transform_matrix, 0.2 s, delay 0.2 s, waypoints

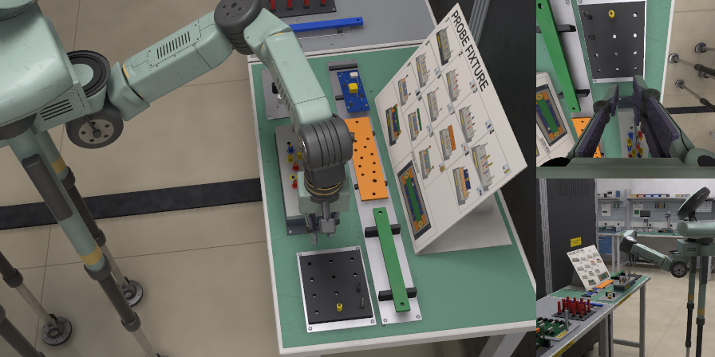R 510 -431 929, -1 1 -100, -91 42 1, 20. Camera 201 -952 1918, 23 55 -81, 89 -45 -6
matrix: -0.421 -0.907 -0.006 0.510 -0.907 0.421 0.005 -0.431 -0.002 0.008 -1.000 0.929; gripper: 0.020

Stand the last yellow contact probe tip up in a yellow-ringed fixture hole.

matrix: -0.445 -0.896 -0.001 0.487 -0.896 0.445 -0.004 -0.520 0.004 -0.001 -1.000 0.889
